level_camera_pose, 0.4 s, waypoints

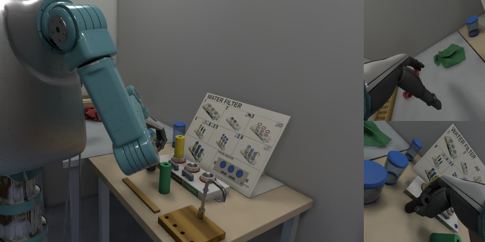R -83 388 956, 0 100 0, 81 0 59, 29, tips 16 24 124, 21 68 125, 4 68 125. L -395 234 1243, 0 100 0, -55 0 -84, 96, tips 15 12 123, 21 -106 124, 4 -106 125. Base. Camera 480, 2 28 96, 100 -7 0
R479597489500600500581500559029t500500500i500500500m500500500 L401558561500600500445500416096t500500500i500500500m500500500 B500500500

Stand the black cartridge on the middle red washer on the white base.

R491582488500600500581500558014t501516496i500491498m500493498
